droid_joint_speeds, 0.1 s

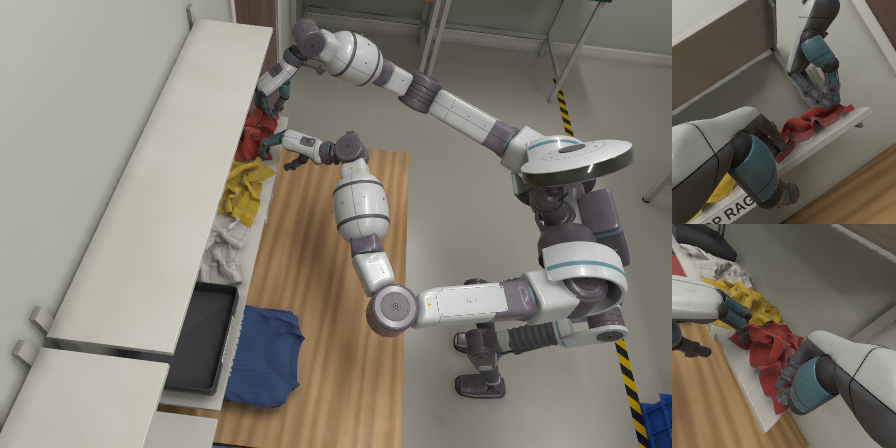R joints 125 36 -52 64 77 -84 -9, 959 -278 1124, 3 1 -100, 85 53 3, 0, tips 21 51 152, 31 64 154, 6 62 153. L joints 123 18 -75 94 22 -74 69, 919 -129 1081, 57 -8 -82, -81 11 -58, 58, tips 22 -19 153, 30 -97 154, 5 -97 155. Torso joints 295. Base. Camera 713 890 2194, 1 -59 -81, -99 -10 7

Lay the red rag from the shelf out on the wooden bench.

[0.00, 0.00, 0.00, 0.01, 0.00, 0.00, 0.00, 1.00, 0.000, 0.000, 0.000, 0.000, 0.000, 0.000, 0.000, 0.000, 0.000, -0.01, 0.00, 0.00, 0.01, -0.01, 0.00, 0.01, 0.51, 0.000, 0.000, 0.000, 0.000, 0.000, 0.000, 0.000, 0.000, 0.000, 0.000, 0.000, 0.000, 0.00]
